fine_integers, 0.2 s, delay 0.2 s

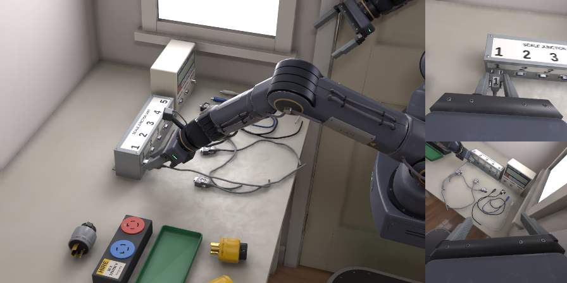R 380 -269 258, 69 32 -65, 62 -72 30, 110. L 721 176 52, 72 6 -69, 8 -100 0, 31. Camera 186 1308 1058, 25 -76 -60, -94 -33 3
38030,-26890,25847,-25912,-11625,-13075,11000,72145,17573,5239,-28496,-1162,-12277,3084

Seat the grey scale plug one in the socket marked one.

38069,-26900,25837,-25915,-11627,-13075,11000,73514,17751,5406,-28423,-1146,-12418,1681
